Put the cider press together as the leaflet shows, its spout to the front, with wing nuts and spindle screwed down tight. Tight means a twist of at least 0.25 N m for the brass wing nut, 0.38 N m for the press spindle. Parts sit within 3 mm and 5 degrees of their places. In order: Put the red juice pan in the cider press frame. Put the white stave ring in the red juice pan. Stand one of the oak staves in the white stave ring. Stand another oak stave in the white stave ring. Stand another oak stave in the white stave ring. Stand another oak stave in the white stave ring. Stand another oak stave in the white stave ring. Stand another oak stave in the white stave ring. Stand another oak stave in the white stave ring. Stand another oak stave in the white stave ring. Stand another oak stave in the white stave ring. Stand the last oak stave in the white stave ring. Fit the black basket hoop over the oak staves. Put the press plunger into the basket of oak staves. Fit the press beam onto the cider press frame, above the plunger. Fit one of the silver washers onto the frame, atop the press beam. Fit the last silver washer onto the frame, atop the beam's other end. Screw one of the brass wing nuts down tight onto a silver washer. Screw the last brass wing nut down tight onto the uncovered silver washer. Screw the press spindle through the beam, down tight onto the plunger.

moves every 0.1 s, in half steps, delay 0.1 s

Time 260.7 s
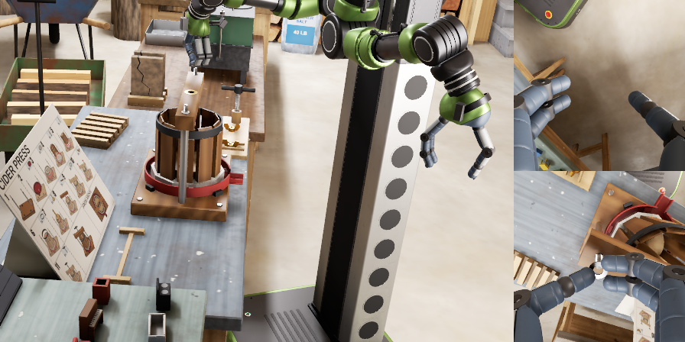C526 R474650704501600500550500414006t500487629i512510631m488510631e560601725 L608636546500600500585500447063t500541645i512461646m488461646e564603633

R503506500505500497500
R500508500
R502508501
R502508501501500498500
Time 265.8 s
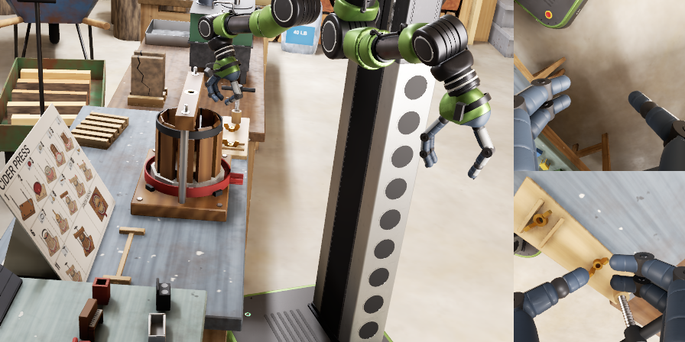C526 R494698758496600504437494578019t500481629i512518631m488518630e536606710 L608636546500600500585500447063t500541645i512461646m488461646e564603633

R535548532493610496500
R530550530494586498500
R524550528496562499500
R516548521497538500500
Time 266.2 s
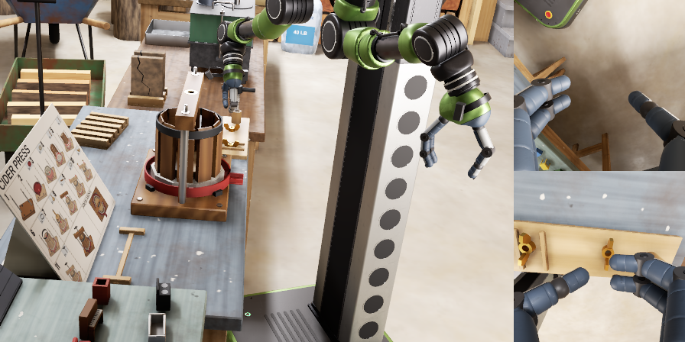C526 R500706763500600501492499600019t500481629i512518631m488518630e533606715 L608636546500600500585500447063t500541645i512461646m488461646e564603633

R510544516497522500500
R504530508
hold
hold
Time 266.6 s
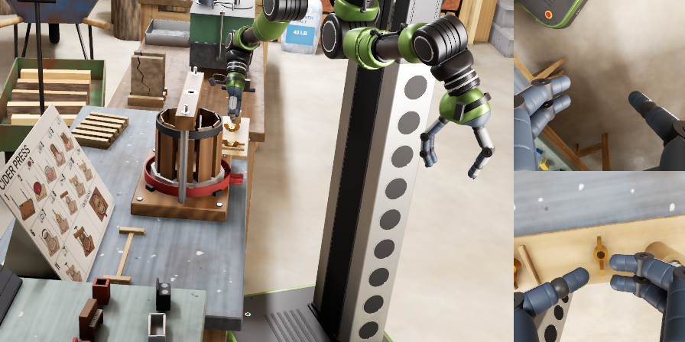C526 R501712765500600500505500600019t500481629i512518631m488518630e530606720 L608636546500600500585500447063t500541645i512461646m488461646e564603633

hold
hold
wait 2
R500506500
R500512500
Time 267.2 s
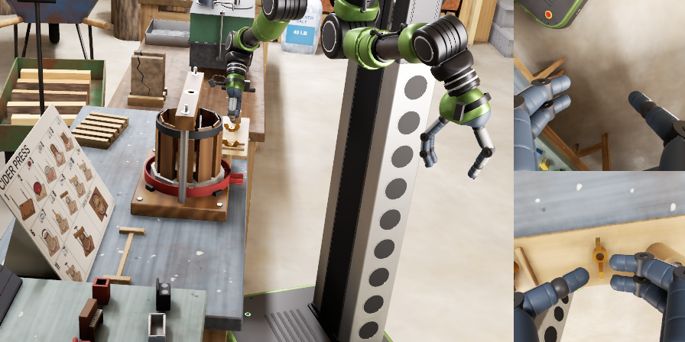C526 R501713766500600500505500600019t500481629i512518631m488518630e530606720 L608636546500600500585500447063t500541645i512461646m488461646e564603633

R499520502
R499526502
R500530500
R500530500
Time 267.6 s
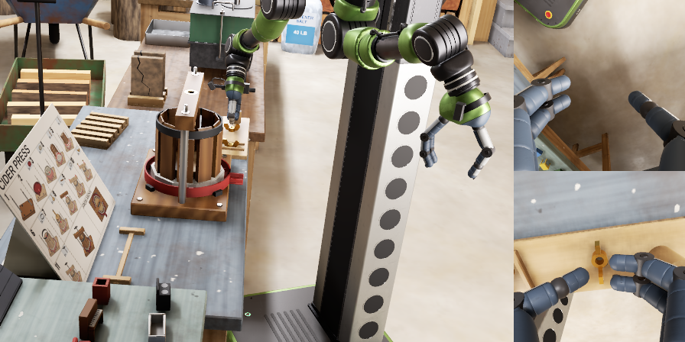C526 R501716766500600500505500600019t500481629i512518631m488518630e529605724 L608636546500600500585500447063t500541645i512461646m488461646e564603633

R500524500
R500518500
hold
hold
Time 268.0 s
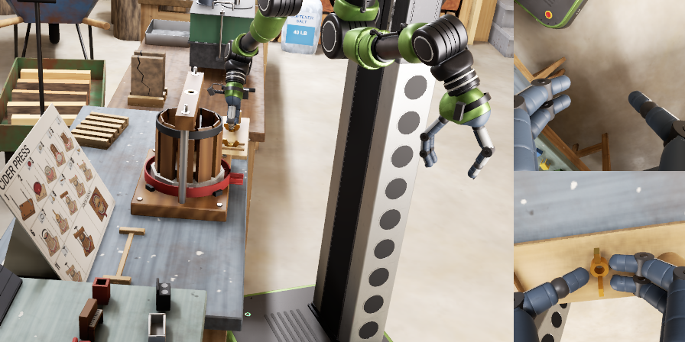C526 R501720766500600500505500600019t500481629i512518631m488518630e527605727 L608636546500600500585500447063t500541645i512461646m488461646e564603633

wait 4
R501500498
hold
hold
R501498498t500505500i500494499m500495500
hold
Rm500495500
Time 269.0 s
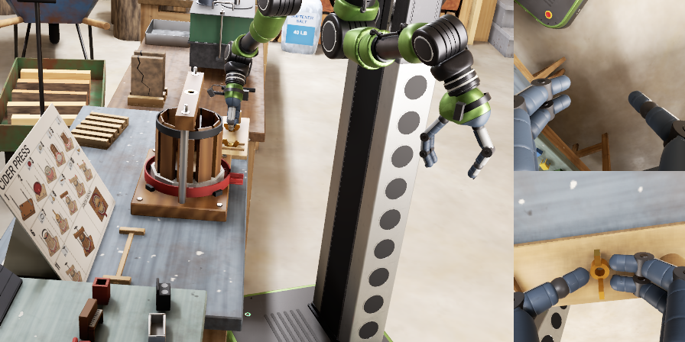C526 R501721766500600500505500600015t500484629i512516631m488516630e527605727 L608636546500600500585500447063t500541645i512461646m488461646e564603633

Rt500505500i500495500m500495500
Rt500505500i500496500m500495500
Rt500499500i500495500m500501500
Ri500495500m500501499
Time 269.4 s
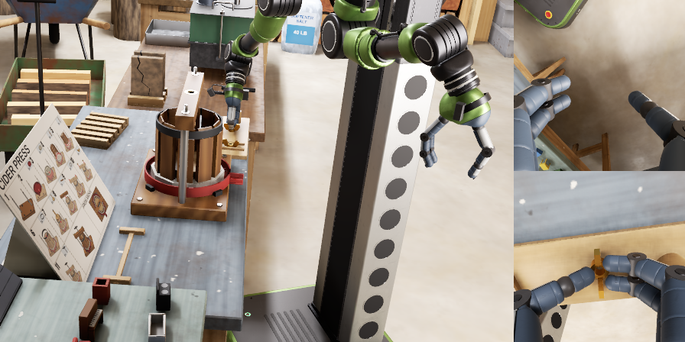C526 R501720766500600500505500600008t500487630i512512631m488513631e527605727 L608636546500600500585500447063t500541645i512461646m488461646e564603633

Ri500494499
Ri500495500
Rt500503499i500499498m500498499
Rt500506497i500498497m500495498
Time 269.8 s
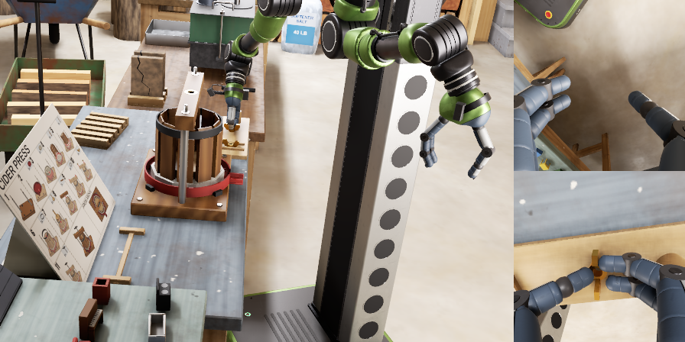C526 R501720766500600500505500600007t500486629i512507631m488513630e527605727 L608636546500600500585500447063t500541645i512461646m488461646e564603633

Rt500507497i500496497m500494498
R503494500t500506497i500495497
R503482500t500504498i500496498m500497499
R501466498
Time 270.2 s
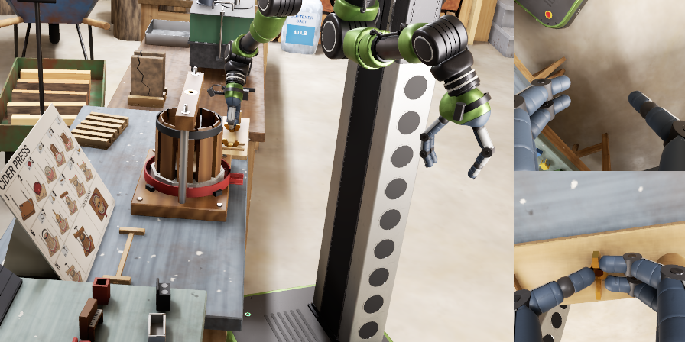C526 R501720766500600500505500600006t500487629i512508630m488512630e527605727 L608636546500600500585500447063t500541645i512461646m488461646e564603633

R498454496i500497498
R491442489
R482432477
R468418460
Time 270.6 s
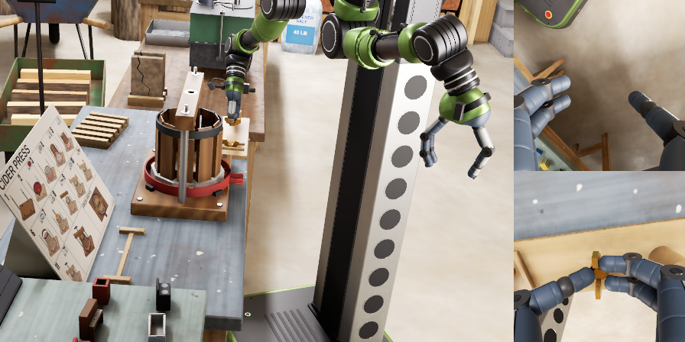C526 R500712765500600500505500600006t500487629i512508630m488512630e531606718 L608636546500600500585500447063t500541645i512461646m488461646e564603633

R448402443500498500500t500505497i500496498m500496498
R430390425t500506497m500495498
R417382412497498500500m500495497
R409378403
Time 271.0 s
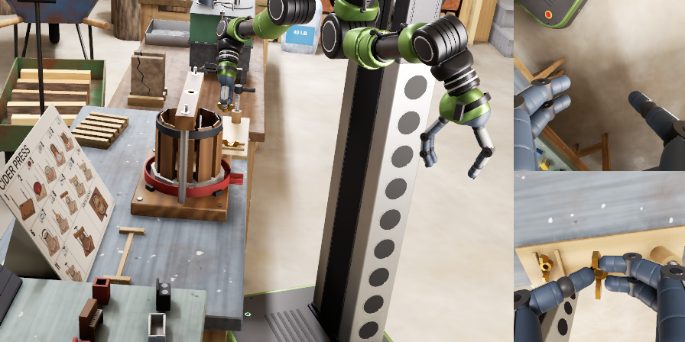C526 R493699757501600501504499600006t500487629i512508630m488512630e536606709 L608636546500600500585500447063t500541645i512461646m488461646e564603633

R406376400494498500500i500495497
R408378398t500507496
R411380398
R422388394496496502500
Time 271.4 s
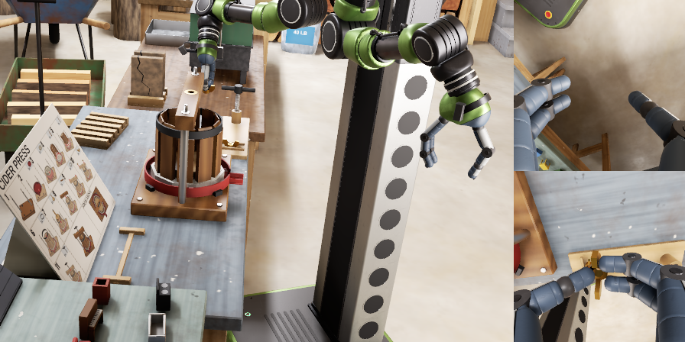C526 R478679742501600500504500600006t500487629i512508630m488512630e542605705 L608636546500600500585500447063t500541645i512461646m488461646e564603633

R434398395496494502500
R450408392496492502500
R465418387496488502500
R479428380497484500500
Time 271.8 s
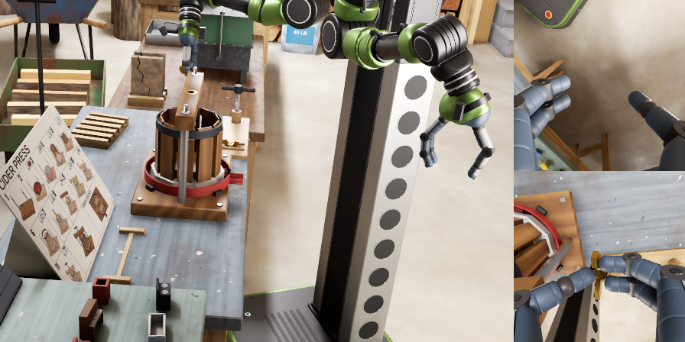C526 R466660722501600499500501600006t500487629i512508630m488512630e545605708 L608636546500600500585500447063t500541645i512461646m488461646e564603633

R491440374497480500500i500496498
R501448365497478500500
R510456352496474502500
R518460340496472502500
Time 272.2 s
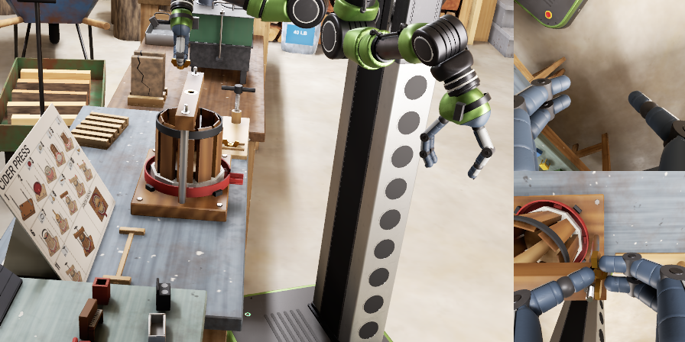C526 R464650702501600499489501599006t500487629i512508630m488512630e547605712 L608636546500600500585500447063t500541645i512461646m488461646e564603633

R523462331494470500500
R526464326496470499500
R531466324496470499500
R532472323496470499500
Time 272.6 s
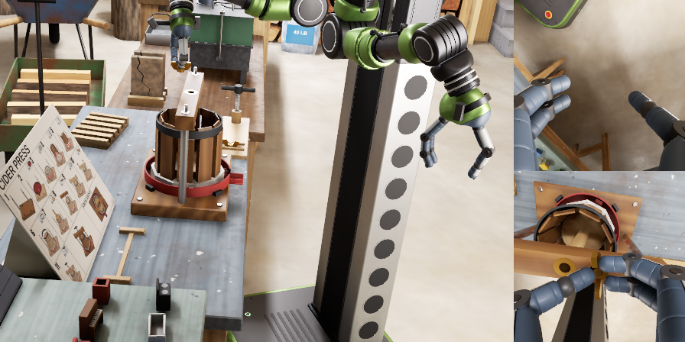C526 R467644674501600499472502596006t500487629i512508630m488512630e542606715 L608636546500600500585500447063t500541645i512461646m488461646e564603633

R532478323496470499500
R530494331496470499500
R527516350496474499500
R522532387496480499500
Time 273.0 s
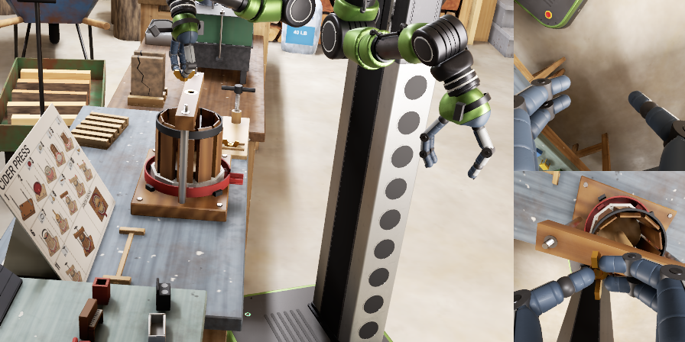C526 R472641646502600498456502590006t500487629i512508630m488512630e531606711 L608636546500600500585500447063t500541645i512461646m488461646e564603633

R514540428496488499500
R508534462
R504522485
R503510497
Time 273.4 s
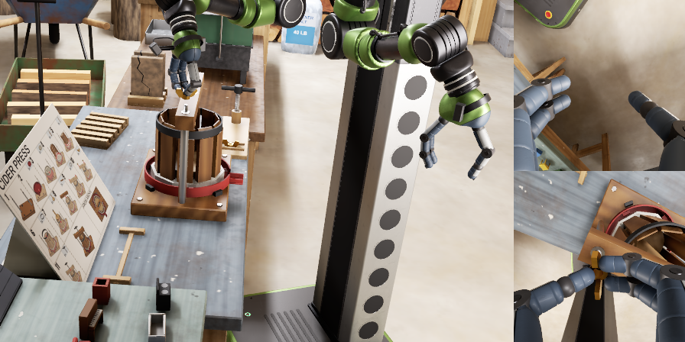C526 R474647634502600497450504587006t500487629i512508630m488512630e528606708 L608636546500600500585500447063t500541645i512461646m488461646e564603633

Rt500505497i500498500m500496498
hold
hold
R502500501497500500500
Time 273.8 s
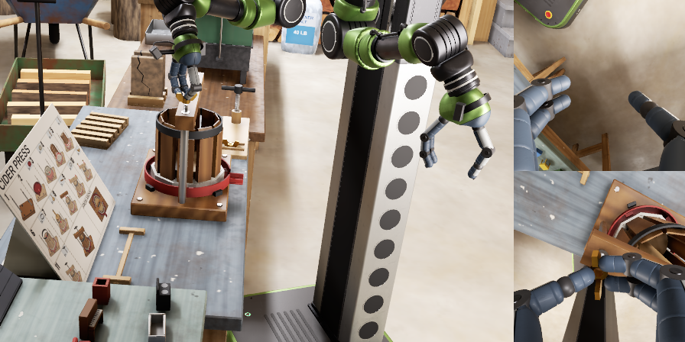C526 R474648634502600497450504587006t500487629i512508631m488512630e528606708 L608636546500600500585500447063t500541645i512461646m488461646e564603633

R500504503491500495500
R499508504482500490500
R499510507484500491500
R500510506
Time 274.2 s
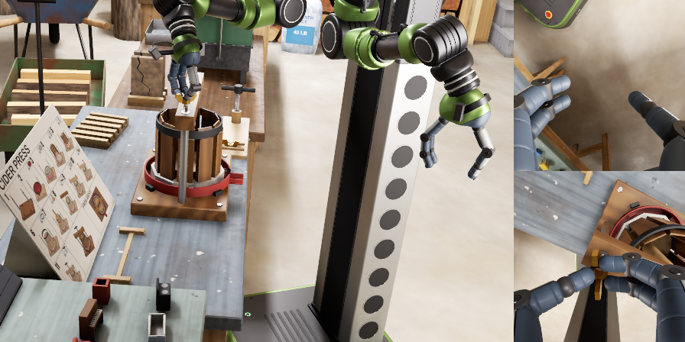C526 R474649634506599491450511586006t500487629i512508631m488512630e529606709 L608636546500600500585500447063t500541645i512461646m488461646e564603633

R502510504
R502508501
R502508501
R502508501
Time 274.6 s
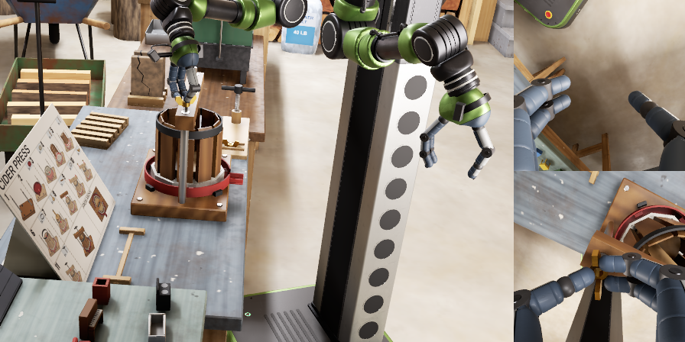C526 R474651634507599488450514586006t500487629i512508631m488512630e529606709 L608636546500600500585500447063t500541645i512461646m488461646e564603633

R502510501
R502510501
hold
hold
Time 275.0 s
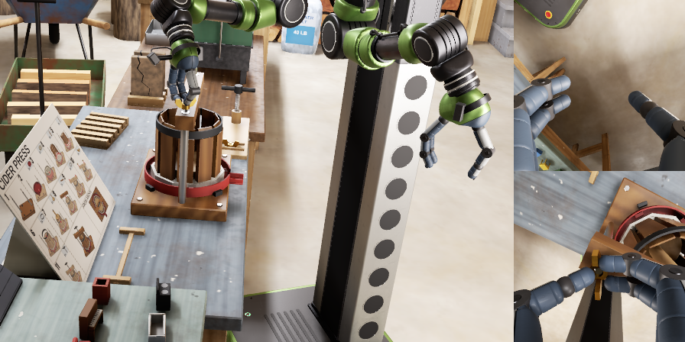C526 R474652634507599488451514586006t500487629i512508631m488512630e529606709 L608636546500600500585500447063t500541645i512461646m488461646e564603633

hold
hold
R502500501t500503499i500499500m500498499
R499502502t500499500i500499500m500499500
R495504503t500498500i500502500m500501500
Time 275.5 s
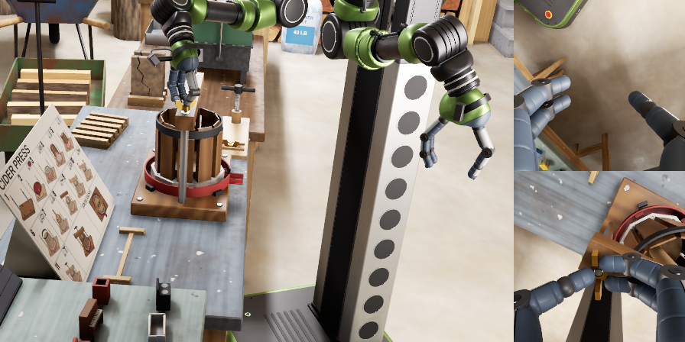C526 R474653634507599488450514586006t500487629i512508631m488512630e529606709 L608636546500600500585500447063t500541645i512461646m488461646e564603633

R489504504t500497500i500503500m500503500
R482502506t500496500i500505500m500505500
R477500509t500492500i500512500m500509500
R469496515t500482499i500518499m500516500
